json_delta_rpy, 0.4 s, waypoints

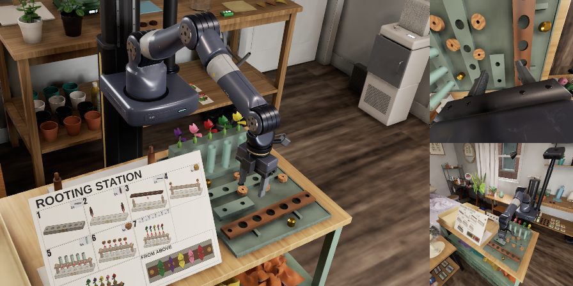R 689 28 97, -1 0 -100, 97 22 -1, 62. Base. Camera 1536 -715 1019, -67 47 -58, 53 85 8

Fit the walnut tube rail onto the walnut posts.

{"arm": {"position": {"x": 54.4, "y": 33.2, "z": -31.6}, "rotation": {"roll": 0.1, "pitch": -0.5, "yaw": -9.7}}}
